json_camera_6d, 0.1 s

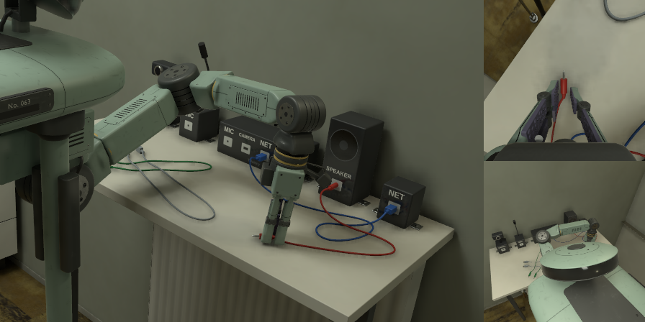R 62 137 1191, -18 91 37, -3 -39 92, 21. Base. Camera 592, 11 -92 -38
{"arm": {"position": [0.062, 0.137, 1.191], "rotation": [-0.983, -0.158, -0.099, -0.031, -0.386, 0.922], "gripper": 0.021}, "base": [0.000, 0.000, 0.000]}

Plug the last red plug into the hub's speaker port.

{"arm": {"position": [0.062, 0.138, 1.192], "rotation": [-0.982, -0.158, -0.099, -0.031, -0.387, 0.922], "gripper": 0.000}, "base": [0.000, 0.000, 0.000]}
